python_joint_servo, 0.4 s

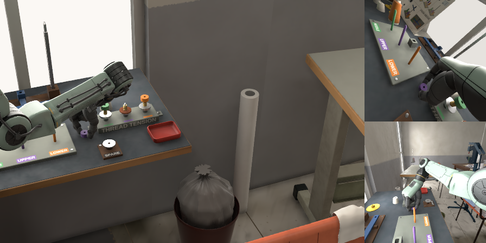R joints 41 14 83 37 -104 -96, 480 -198 800, -1 1 -100, 47 88 0, 10, tips 19 36 148, 21 76 150, 9 55 76, -13 52 67. Torso joints 692. Camera -969 -651 1916, 81 9 -58, 12 -99 1
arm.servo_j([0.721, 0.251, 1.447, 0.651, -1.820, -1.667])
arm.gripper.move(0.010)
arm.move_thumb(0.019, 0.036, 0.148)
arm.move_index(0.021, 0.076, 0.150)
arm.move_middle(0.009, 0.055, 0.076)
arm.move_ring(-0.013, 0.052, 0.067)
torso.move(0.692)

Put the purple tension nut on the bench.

arm.gripper.move(0.013)
arm.move_thumb(0.019, 0.033, 0.148)
arm.move_index(0.020, 0.079, 0.150)
arm.move_middle(0.009, 0.054, 0.076)
